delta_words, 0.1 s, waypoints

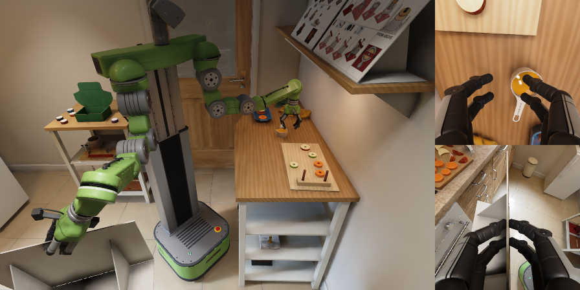R -458 538 371, -69 72 -5, -28 -20 94, 0, tips 19 -6 145, 18 8 145, -18 8 146, -18 -6 146. L 417 727 1285, 0 100 1, -100 0 9, 50, tips 18 33 146, 18 -33 146, -18 -33 146, -18 33 146. Base. Camera 1662, -3 55 83, 100 5 0

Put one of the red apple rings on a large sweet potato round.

R up 1 tipaway 0t500514493i499477487m499477487r499517491 L right 34 down 6 near 95 tipaway 0 close 1t500500500i500500500m500500500r500500500 B500500500
